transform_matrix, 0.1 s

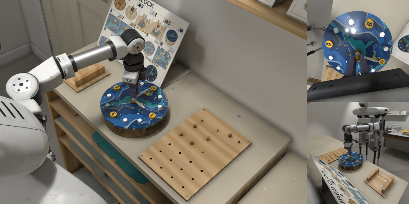R 769 158 104, 0 0 -100, 93 36 0, 13. Base. Camera 23 -420 1020, 58 39 -72, 57 -82 2
matrix: -0.364 0.931 -0.003 0.769 0.931 0.364 -0.004 0.158 -0.003 -0.004 -1.000 0.104; gripper: 0.013
base: 0.000 0.000 0.000

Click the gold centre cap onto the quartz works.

matrix: -0.364 0.931 -0.002 0.769 0.931 0.364 -0.004 0.158 -0.003 -0.004 -1.000 0.098; gripper: 0.000
